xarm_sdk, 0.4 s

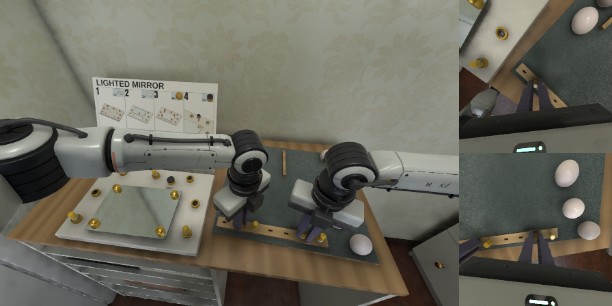R 318 -244 856, 0 0 -100, -61 -79 0, 12. L 379 -89 856, 0 1 -100, 53 -85 -1, 12. Base. Head -11 44. Camera 150 -16 1344, 71 -14 -70, -19 -98 0
right.set_servo_cartesian([317.6, -243.7, 856.0, -180.0, -0.1, -37.9])
right.set_gripper_position(82)
left.set_servo_cartesian([379.0, -88.7, 856.1, -179.6, 0.0, 31.8])
left.set_gripper_position(82)
base.move(0.0, 0.0, 0.0)
head.move(-10.9, 44.1)

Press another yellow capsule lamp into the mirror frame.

right.set_servo_cartesian([318.2, -243.0, 900.0, -179.9, -0.1, -37.9])
right.set_gripper_position(2)
left.set_servo_cartesian([382.3, -84.9, 912.6, -179.6, 0.0, 31.8])
left.set_gripper_position(3)
